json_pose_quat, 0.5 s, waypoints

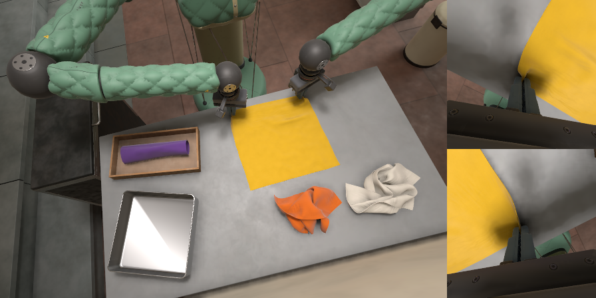R 576 -61 21, 0 0 -100, -33 -94 0, 2. L 573 203 19, 0 0 -100, 35 -94 0, 2. Base. Camera 1028 -109 830, -36 -2 -93, 21 97 -10
{"right": {"position": [0.576, -0.061, 0.021], "rotation": [0.002, -0.986, 0.168, 0.000], "gripper": 0.002}, "left": {"position": [0.573, 0.203, 0.019], "rotation": [0.000, -0.984, -0.178, -0.001], "gripper": 0.002}, "base": [0.000, 0.000, 0.000]}

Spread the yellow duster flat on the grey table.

{"right": {"position": [0.576, -0.062, 0.019], "rotation": [0.000, -0.986, 0.168, 0.001], "gripper": 0.032}, "left": {"position": [0.573, 0.203, 0.020], "rotation": [0.001, -0.984, -0.178, -0.001], "gripper": 0.032}}
